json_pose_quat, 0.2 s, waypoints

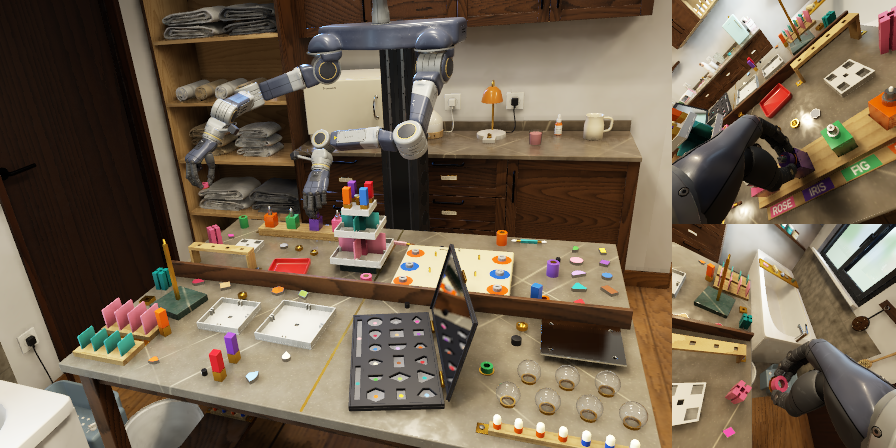R 647 -354 222, 4 -2 -100, 94 -34 5, 17, tips 15 28 124, 24 59 125, 6 60 125, -10 43 56, -22 42 51. L 467 -64 85, 2 2 -100, -98 -20 -2, 17, tips 16 -30 124, 23 -61 125, 6 -64 125, -10 -40 65, -21 -39 58. Base. Camera 1787 873 752, -77 -50 -40, -51 86 -9
{"right": {"position": [0.647, -0.354, 0.222], "rotation": [0.019, 0.818, 0.575, 0.013], "gripper": 0.017, "thumb": [0.015, 0.028, 0.124], "index": [0.024, 0.059, 0.125], "middle": [0.006, 0.060, 0.125], "ring": [-0.010, 0.043, 0.056], "little": [-0.022, 0.042, 0.051]}, "left": {"position": [0.467, -0.064, 0.085], "rotation": [0.013, -0.774, 0.633, -0.003], "gripper": 0.017, "thumb": [0.016, -0.030, 0.124], "index": [0.023, -0.061, 0.125], "middle": [0.006, -0.064, 0.125], "ring": [-0.010, -0.040, 0.065], "little": [-0.021, -0.039, 0.058]}, "base": [0.000, 0.000, 0.000]}

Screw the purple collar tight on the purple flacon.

{"right": {"position": [0.647, -0.356, 0.221], "gripper": 0.002, "thumb": [0.016, 0.046, 0.118], "index": [0.023, 0.052, 0.123], "middle": [0.006, 0.052, 0.122], "ring": [-0.010, 0.042, 0.056]}, "left": {"position": [0.467, -0.065, 0.085], "rotation": [0.012, -0.775, 0.632, -0.003], "gripper": 0.001, "thumb": [0.016, -0.043, 0.120], "index": [0.023, -0.054, 0.122], "middle": [0.006, -0.056, 0.122], "ring": [-0.010, -0.040, 0.062], "little": [-0.020, -0.039, 0.055]}}
